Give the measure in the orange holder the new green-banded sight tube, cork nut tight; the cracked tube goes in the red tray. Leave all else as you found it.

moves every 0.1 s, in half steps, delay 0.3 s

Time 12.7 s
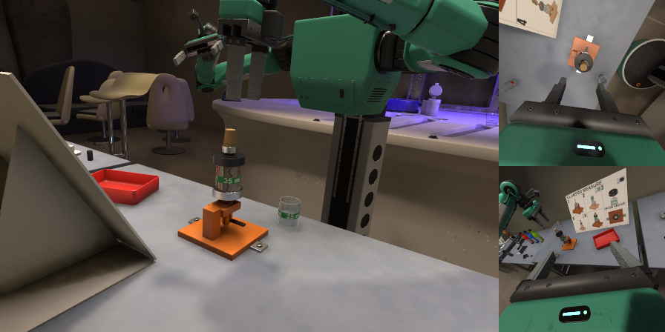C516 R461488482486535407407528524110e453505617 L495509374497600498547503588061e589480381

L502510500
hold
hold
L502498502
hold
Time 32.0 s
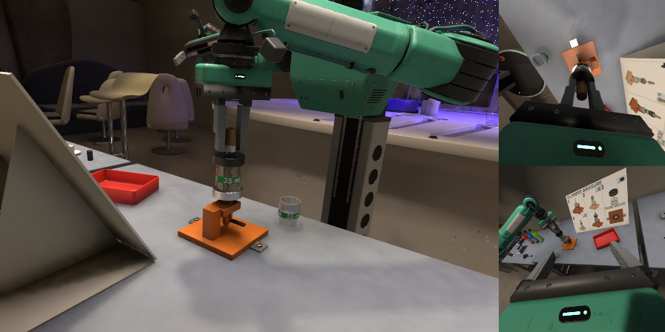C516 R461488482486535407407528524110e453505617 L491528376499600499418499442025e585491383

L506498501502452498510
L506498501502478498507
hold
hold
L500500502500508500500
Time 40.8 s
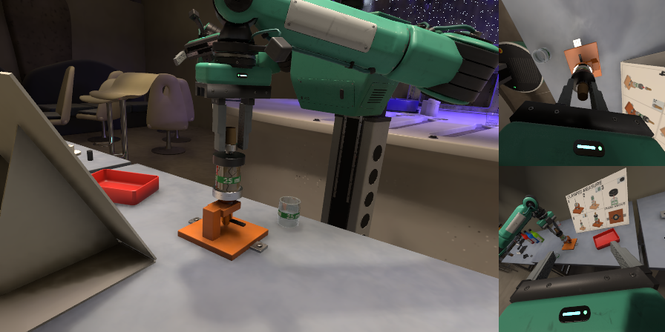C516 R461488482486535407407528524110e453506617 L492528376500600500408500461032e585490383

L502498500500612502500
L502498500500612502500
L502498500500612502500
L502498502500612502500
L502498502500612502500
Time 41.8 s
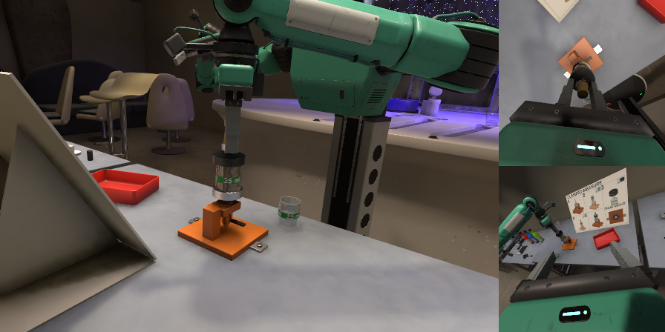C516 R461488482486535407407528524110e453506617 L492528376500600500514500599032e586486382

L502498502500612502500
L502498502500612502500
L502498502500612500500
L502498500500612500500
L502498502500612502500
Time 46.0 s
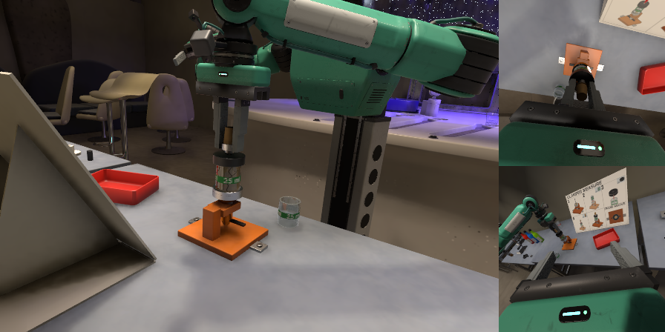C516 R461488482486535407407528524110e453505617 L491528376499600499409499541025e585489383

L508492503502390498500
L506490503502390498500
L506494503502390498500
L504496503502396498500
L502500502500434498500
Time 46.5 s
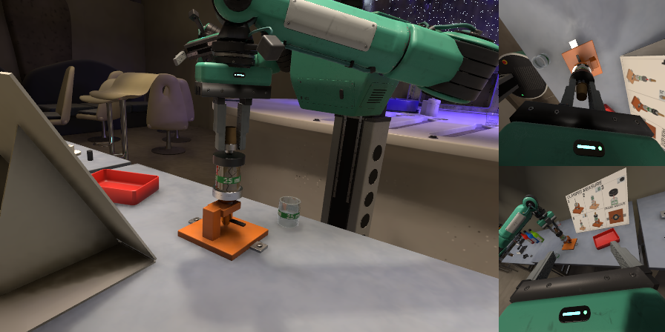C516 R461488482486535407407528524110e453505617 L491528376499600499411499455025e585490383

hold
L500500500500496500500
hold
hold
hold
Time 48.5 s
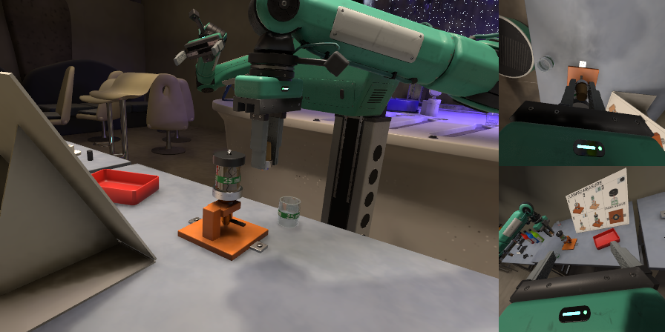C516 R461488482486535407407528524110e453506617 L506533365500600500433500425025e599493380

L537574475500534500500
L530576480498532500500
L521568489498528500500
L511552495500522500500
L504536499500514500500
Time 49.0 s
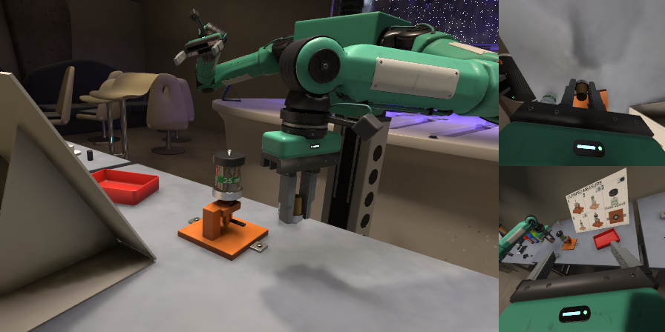C516 R461488482486535407407528524110e453506617 L518554356500600500412500453025e611500380

L500524502
L500516502
L502508500
hold
hold
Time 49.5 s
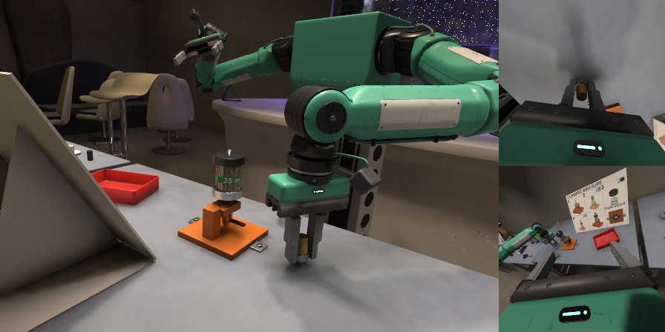C516 R461488482486535407407528524110e453506617 L520565355500600500406500466025e611504381

hold
L500498502500500502521
hold
L502498502500500500500
hold
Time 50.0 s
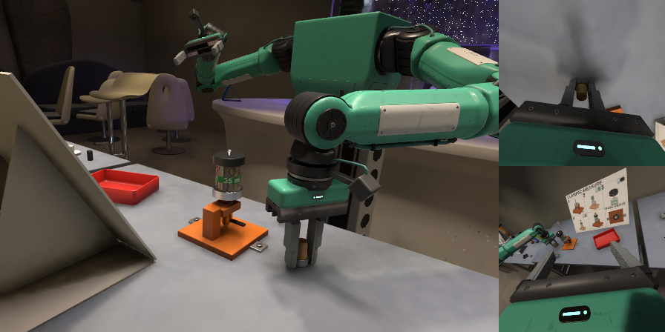C516 R461488482486535407407528524110e453506617 L520566355500600500406500465025e611504381

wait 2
L500488502500500500529
L500476502
L500458502
L500446502498502502500
L500440502495514505500
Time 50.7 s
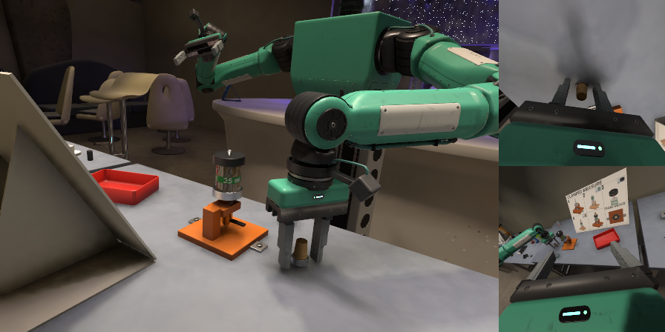C516 R461488482486535407407528524110e453506617 L520566355500600500406500466050e611504381

L498440502491528507500
L494440503489534507500
L491440505489536509500
L489440505489536509500
L487440510487534508500e507474495
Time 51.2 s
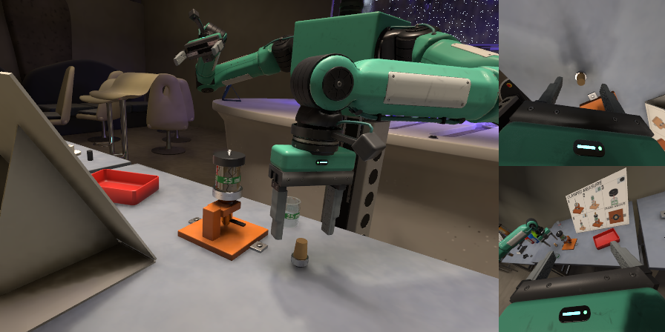C516 R461488482486535407407528524110e453506617 L520551355496600495403495478075e615498379

L484442514485534506500
L482444516485534506500
L478448521485536506500
L475450523487534506500
L469454528485534506500
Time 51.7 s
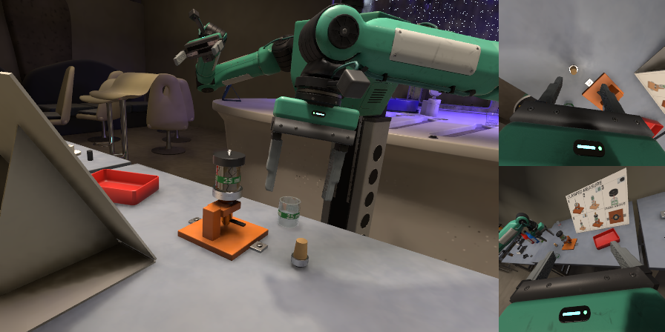C516 R461488482486535407407528524110e453505617 L517538357487598487401488507075e617492378

L466458531483534506500
L464464535482534504500
L462468537482534504500
L461478539482534502500
L459486540480534503500
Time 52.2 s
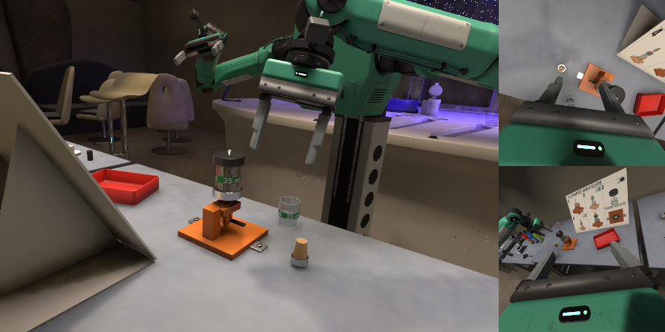C516 R461488482486535407407528524110e453505617 L509525364476595478410487542075e615489378

L457494540480532503500
L459500540480532503500
L470512530482528502500
L480518521486522502500
L493514509
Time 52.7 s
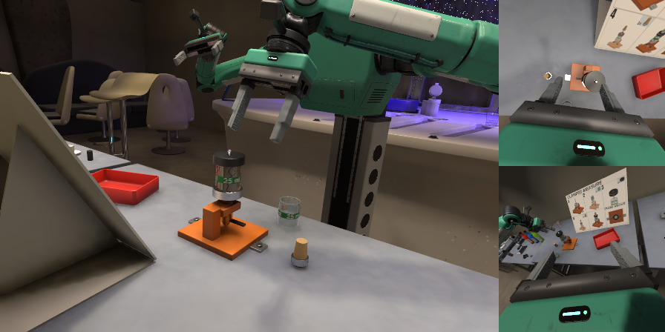C516 R461488482486535407407528524110e453505617 L498521374466589471427495569075e608489378

L499504504498504500500
L502500502
hold
hold
hold
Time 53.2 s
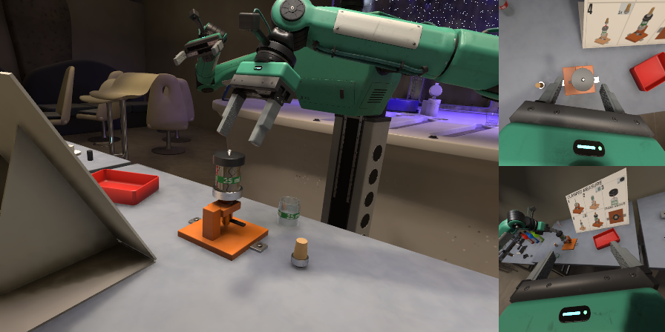C516 R461488482486535407407528524110e453505617 L494524378461587469437500578075e607490378

L494520497500500500491
L487542492
L485550492e488516504
L489536493
L496518497
hold
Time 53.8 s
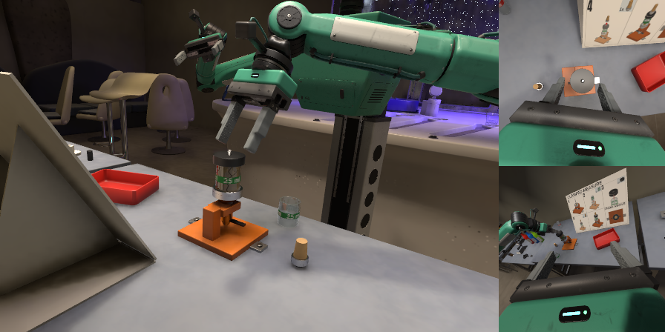C516 R461488482486535407407528524110e453505617 L492528377462587469437500578066e606492379

hold
L502498502500500502483
hold
hold
hold
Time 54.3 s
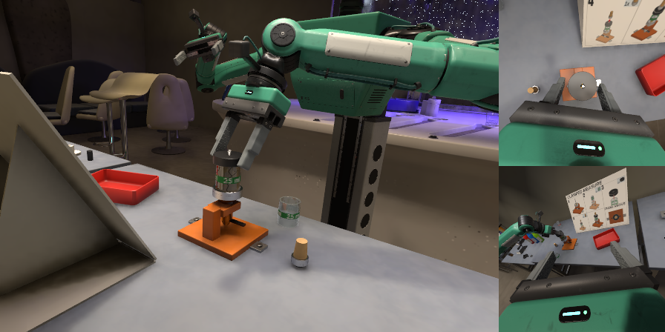C516 R461488482486535407407528524110e453506617 L491534376461587469437500578066e605493379

hold
L500498502500500500495
hold
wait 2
L502494500
L502488500
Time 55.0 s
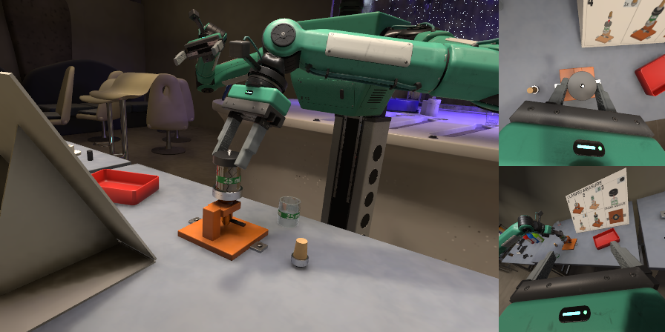C516 R461488482486535407407528524110e453506617 L490534376461587469437500578053e605493379

L502476500
L502466502
L502454502
L501452508
L504480534500504500500
L508518563500506500500
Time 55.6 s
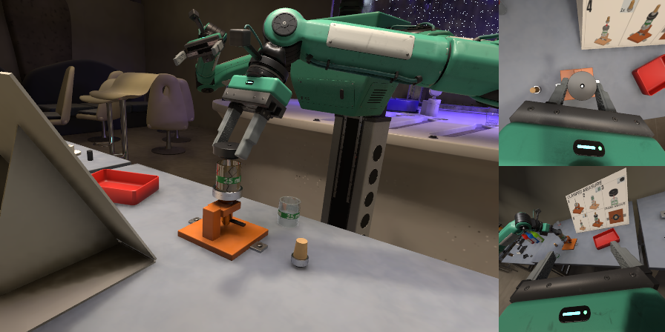C516 R461488482486535407407528524110e453506617 L491527376461587469437500578053e605491379

L510556579500510500500
L508576582500510500500
L508588576500510500500
L509594571500510500500e495540511
L510596563500510500500
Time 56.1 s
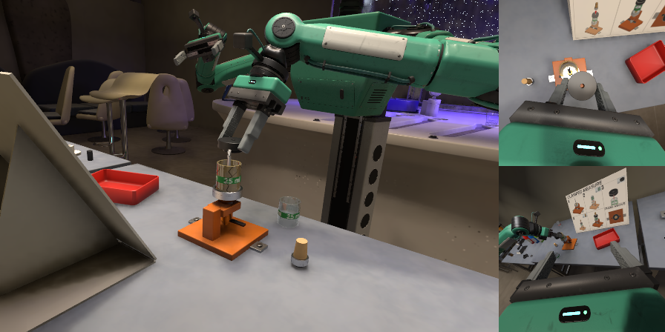C516 R461488482486535407407528524110e453506617 L492534391459587471442500581053e605495379

L509594555500510500500
L507582539500508500500
L505564524500506500500
L503544510500504500500
L502530504
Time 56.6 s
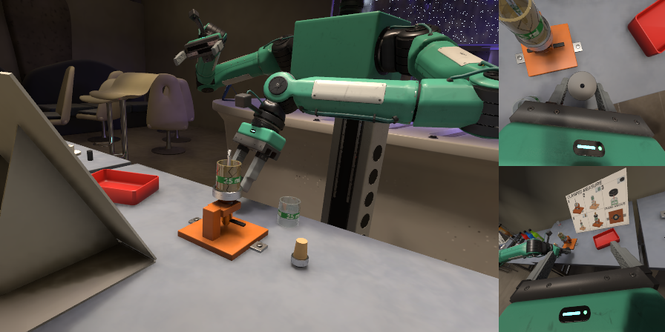C516 R461488482486535407407528524110e453505617 L494558406457587475449500586053e604506382

L502516500
L502508502
hold
hold
L502500500500500500519
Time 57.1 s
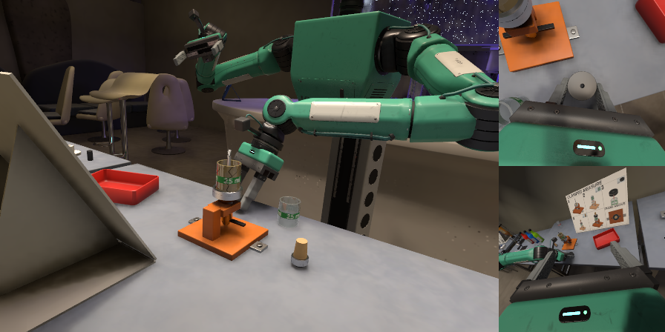C516 R461488482486535407407528524110e453505617 L494566407456587475451500587053e605510384

L502498500
hold
hold
hold
hold
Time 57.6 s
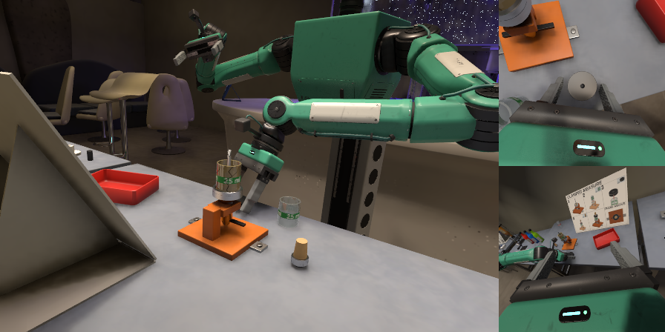C516 R461488482486535407407528524110e453505617 L494566407456587475451500587072e605510384

L502486502
L502472502
L500454500500498500500e491478493
L499440496498496500500e493468489
L502420488498494502500
L505406479498492502500
L506400467498492502500
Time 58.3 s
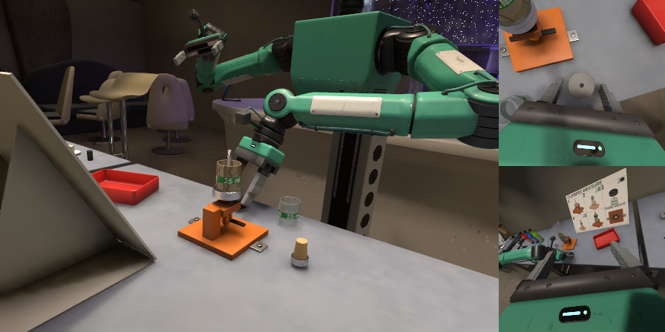C516 R461488482486535407407528524110e453506617 L494559407457586475450500587072e604505382

L505406457500492502500
L505414443500492502500
L505426431498492502500
L502454419498492502500
L497482412498492502500
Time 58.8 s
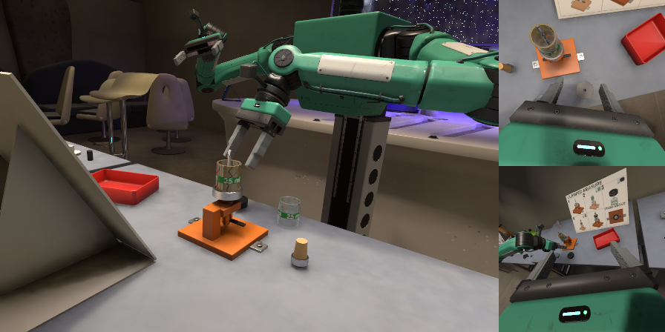C516 R461488482486535407407528524110e453506617 L495536399457585471444500583072e606495379

L488522425498492502500e500502500
L483550448498492502500
L482558470
L486550484498498500484
L493534491
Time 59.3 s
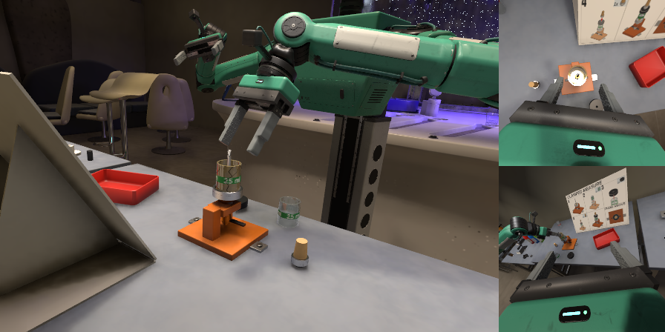C516 R461488482486535407407528524110e453506617 L493530380458585467439500579072e609493379

L498520496
L498508498
hold
hold
L502498502500500500482
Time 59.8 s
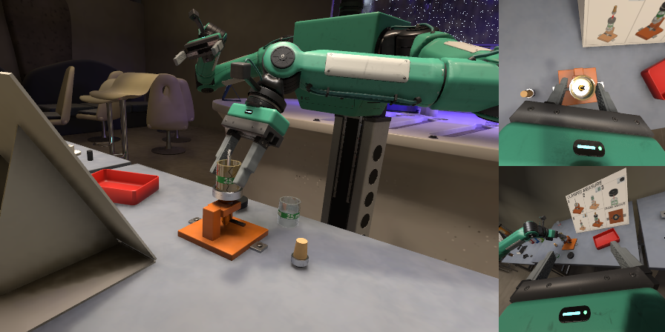C516 R461488482486535407407528524110e453506617 L490541375458584466437500578056e607497380

hold
hold
hold
hold
hold
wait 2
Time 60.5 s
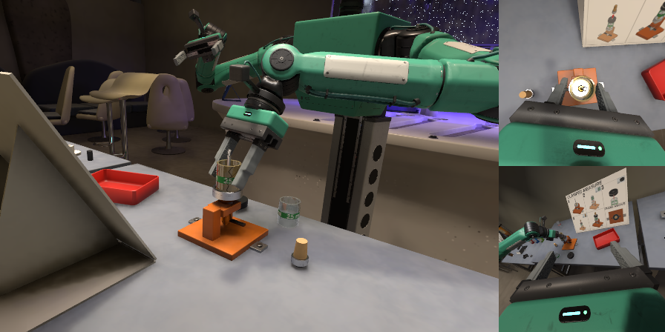C516 R461488482486535407407528524110e453506617 L489542375458584466437500578041e606497380

L502496502500500502495
hold
L502498502
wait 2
L502494500
L502486500
L502474502
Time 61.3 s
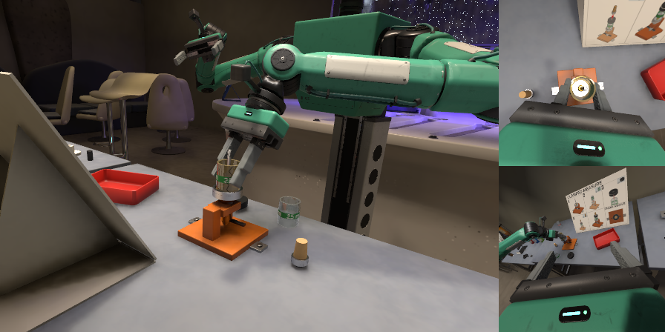C516 R461488482486535407407528524110e453506617 L490542375458584466437500578041e607497380

L500464502
L500448502
L500436502
L502424502
L497418504500502500500e485464496
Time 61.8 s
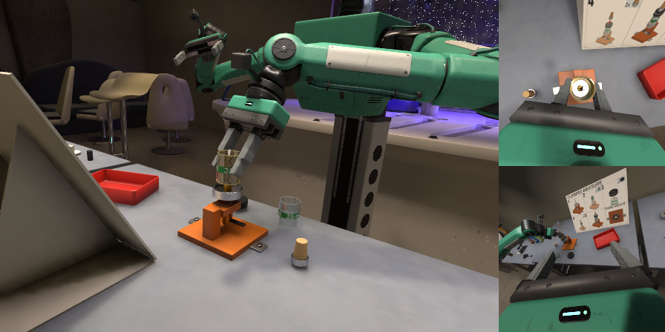C516 R461488482486535407407528524110e453506617 L489535375458584466437500578041e606495379

L476424517500506500500e467462498
L450438533500510500500e442474505
L427468548500512500500
L414496555500512500500
L413520558500512500500
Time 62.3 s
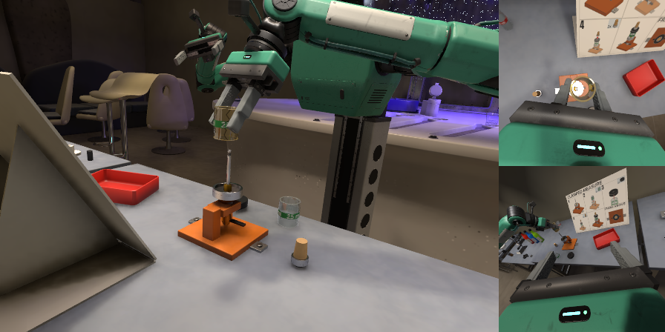C516 R461488482486535407407528524110e453506617 L485516378456584467440500580041e600487379

L415526557500514502500
L417534557500514502500
L419540557500512500500
L418544555500512500500
L420546553498514502500
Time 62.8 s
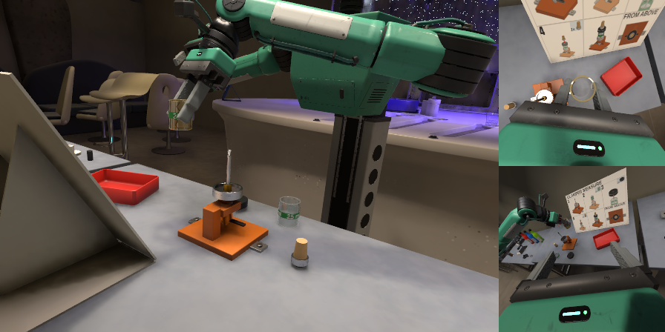C516 R461488482486535407407528524110e453505617 L462520393453584473450500587041e579489385

L422548552498514502500
L424554552500512502500
L426558550500512502500
L429562547500512502500
L441562540500512500500
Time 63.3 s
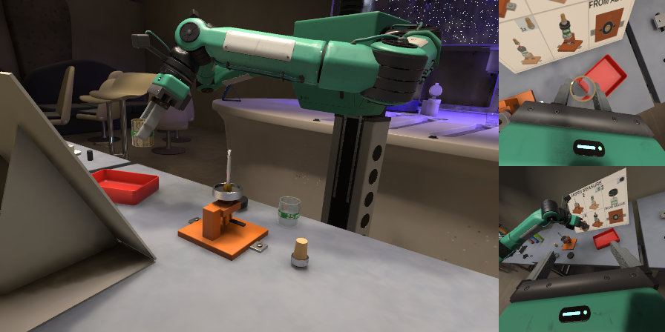C516 R461488482486535407407528524110e453505617 L441533407451584478460500592041e560495397

L454560532500510500500
L472548520500508502500
L487534510498506502500
L498518502
hold
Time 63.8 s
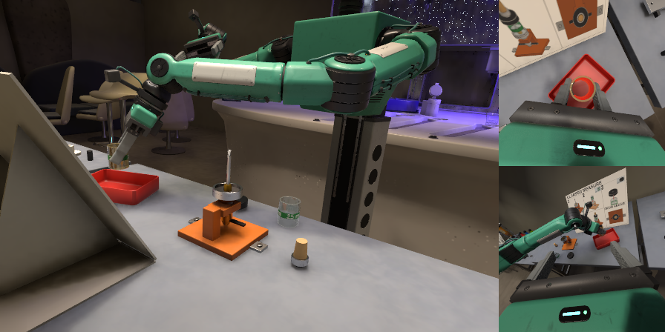C516 R461488482486535407407528524110e453505617 L426549417449584483469500595041e547501409

hold
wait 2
L504496498
hold
hold
L504498499
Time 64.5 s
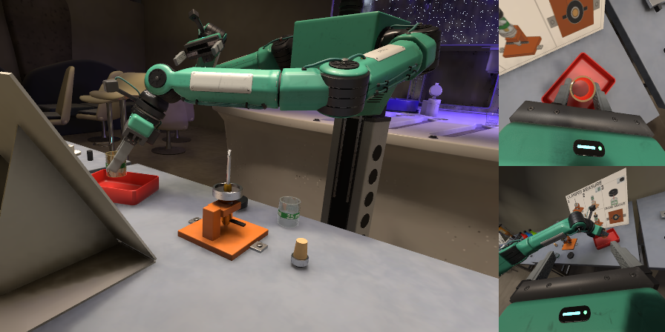C516 R461488482486535407407528524110e453505617 L425551418448584483471501596041e547502410

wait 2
L506520499
L506540499
L506550499
L504544501
L504530501
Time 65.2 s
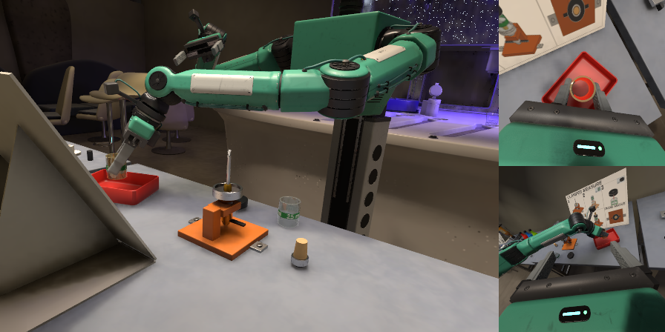C516 R461488482486535407407528524110e453505617 L426555417448584483470501596041e547504411

L502512502
L504504499
hold
hold
L504500499502500500517
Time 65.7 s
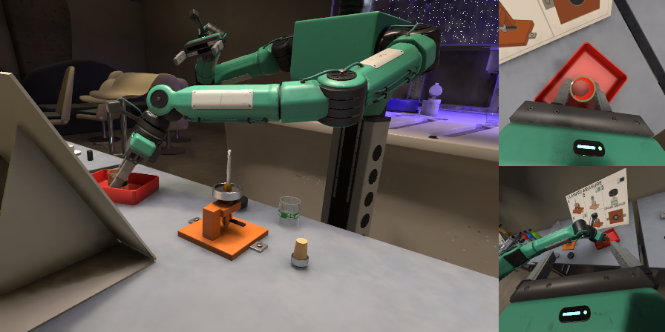C516 R461488482486535407407528524110e453505617 L426561418448584483471501596041e547507412

L504498499
hold
hold
hold
hold
hold
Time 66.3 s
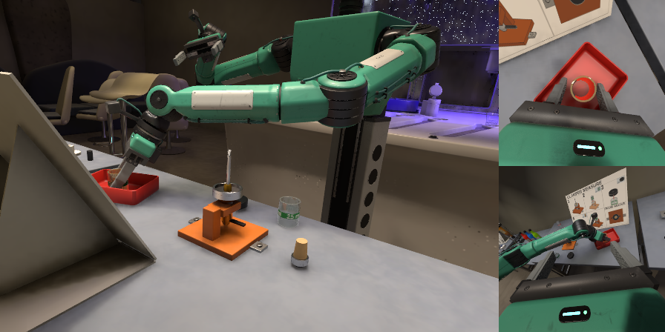C516 R461488482486535407407528524110e453505617 L426562417448584484471500596058e548507412

hold
L502486500
L502472500
L502452500
L508438501500500500517
L533434494500494500500
L564442484500490498500
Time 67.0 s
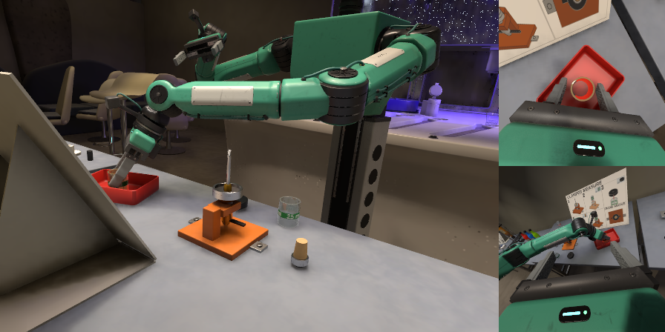C516 R461488482486535407407528524110e453505617 L426557417448584484471500596058e548505411

L590456476500488498500
L602468475502488498500
L610482476502486498500e581494441
L610488476502486498500
L610492474502486498500
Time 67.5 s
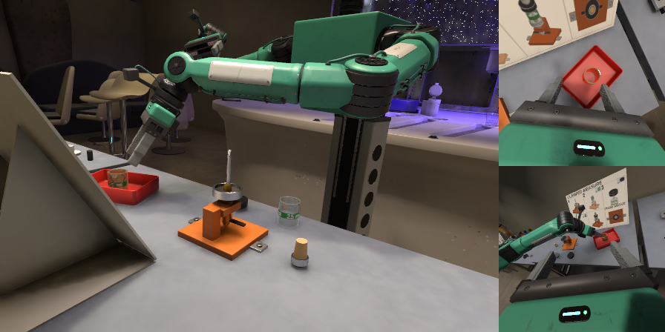C516 R461488482486535407407528524110e453505617 L442544413450584480463500593075e561501398

L612494474502486498500
L612496474502486498500
L612498474502486498500
L612502476501488496500
L612504476501488496500
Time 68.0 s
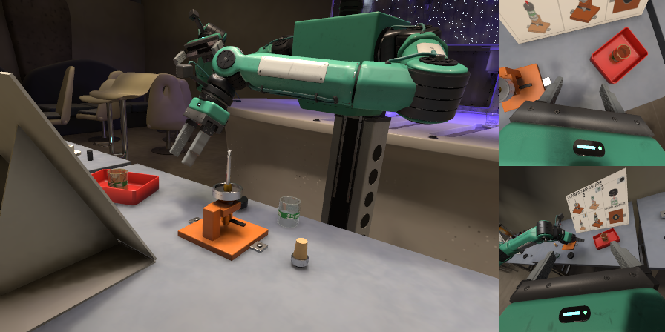C516 R461488482486535407407528524110e453506617 L470542406454585475452500588075e584500386

L612504476502486498500
L612506474502486498500e597490486
L612508474500486498500e597484489
L610512476500486498500
L600516479502488498500
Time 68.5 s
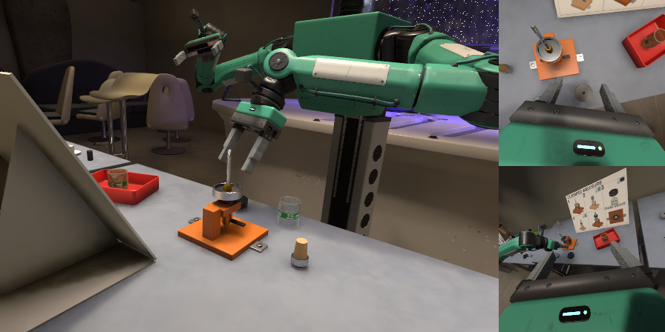C516 R461488482486535407407528524110e453506617 L495543400458586471443499582075e603500381

L588518481502490498500
L565518486500492498500
L539518493500494498500
L518512498
hold
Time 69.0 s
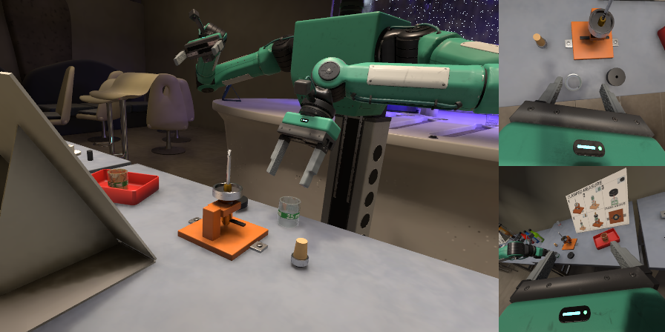C516 R461488482486535407407528524110e453506617 L522547394462587467434500575075e631496380

hold
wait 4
L498498502
hold
hold
hold
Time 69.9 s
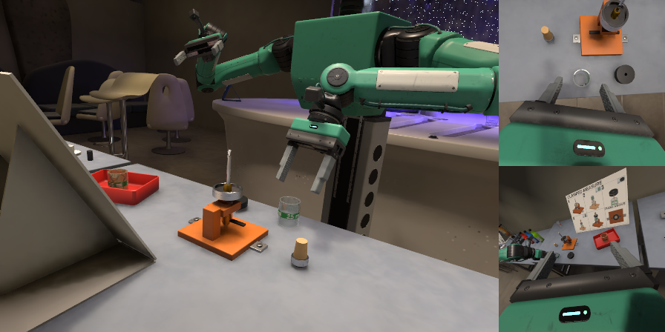C516 R461488482486535407407528524110e453506617 L524549393464587467433500574075e633496380

L498518496
L491538489500500500483
L486554486
L488554485
L491546489
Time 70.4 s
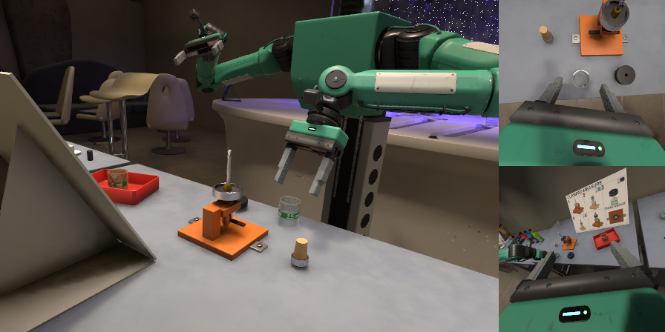C516 R461488482486535407407528524110e453506617 L522553392464587467433500574067e632498381

L493532493
L498516496e490502499
hold
hold
L502496502500500500479
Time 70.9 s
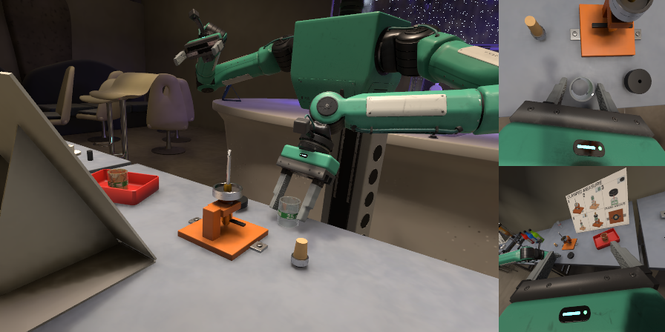C516 R461488482486535407407528524110e453506617 L519563390464587467433500574058e630502381

hold
hold
hold
hold
L500498502500500500495
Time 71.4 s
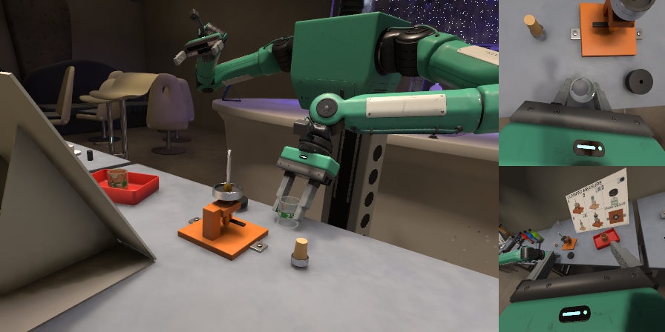C516 R461488482486535407407528524110e453506617 L519563390464587467433500574041e629502381

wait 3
L502490500
L500480500
L498466500
L494452499
L483430492
L472414487500502500500
L466406484500504500500
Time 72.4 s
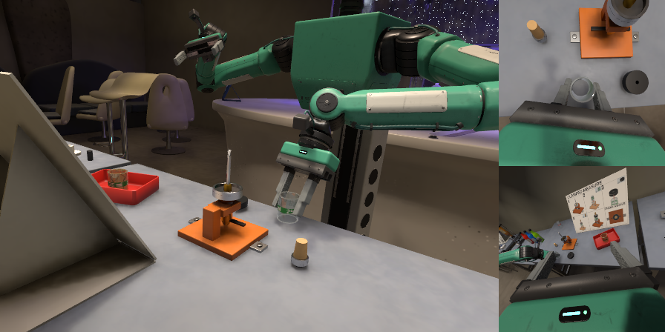C516 R461488482486535407407528524110e453506617 L519560390464587467433500574041e629501381

L461406483e461468491
L457408481500502500500e457468491
L455410480500502500500e455466492
L453412478500502502500
L448416474500502502500
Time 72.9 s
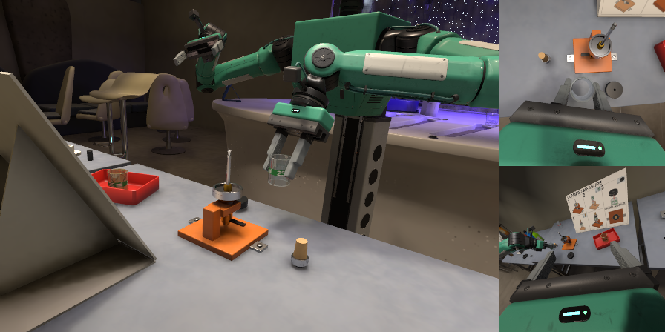C516 R461488482486535407407528524110e453506617 L512539386463587468434500576041e623494379

L440426471500504500500
L436444470
L448498474
L468550484498502502500
L487574492
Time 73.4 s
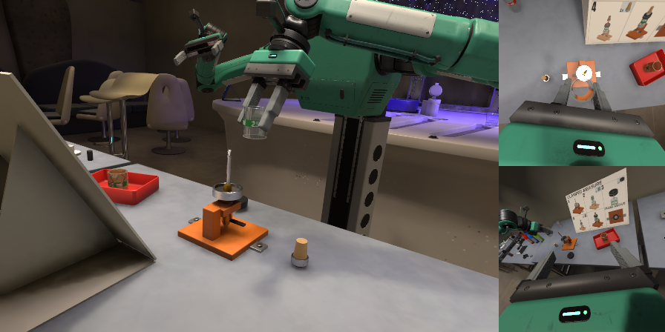C516 R461488482486535407407528524110e453506617 L498517379463587469436500577041e610486377

L499570496
L504566499
L502560502
L502548502
L502534502
